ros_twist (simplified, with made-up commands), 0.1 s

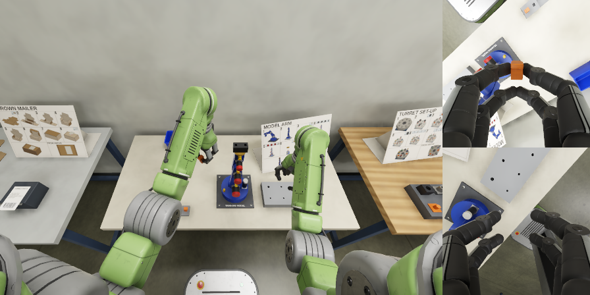R 467 -274 299, -1 0 -100, -78 -63 0, 38, tips 18 -27 146, 18 27 147, -18 26 147, -18 -27 146. L 520 59 402, 0 2 -100, 62 78 1, 8, tips 18 12 146, 18 -12 146, -18 -4 145, -18 6 145. Base. Head 0 52. Camera 109 -1 981, 61 0 -79, -1 -100 0

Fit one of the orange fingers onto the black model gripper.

right_twist: {linear: {x: 0.000, y: 0.000, z: 0.000}, angular: {x: 0.00, y: 0.00, z: 0.00}}
right_gripper: {position: 0.038}
right_thumb: {thumb_x: 0.000, thumb_y: 0.000, thumb_z: 0.000}
right_index: {index_x: 0.000, index_y: 0.000, index_z: 0.000}
right_middle: {middle_x: 0.000, middle_y: 0.000, middle_z: 0.000}
right_ring: {ring_x: 0.000, ring_y: 0.000, ring_z: 0.000}
left_twist: {linear: {x: 0.051, y: -0.187, z: 0.170}, angular: {x: 0.02, y: 0.07, z: -1.63}}
left_gripper: {position: 0.000}
left_thumb: {thumb_x: 0.000, thumb_y: 0.000, thumb_z: 0.000}
left_index: {index_x: 0.000, index_y: 0.000, index_z: 0.000}
left_middle: {middle_x: 0.000, middle_y: 0.000, middle_z: 0.000}
left_ring: {ring_x: 0.000, ring_y: 0.000, ring_z: 0.000}
cmd_vel: {linear: {x: 0.000, y: 0.000}, angular: {z: 0.00}}
head: {pan: 0.00, tilt: 0.00}
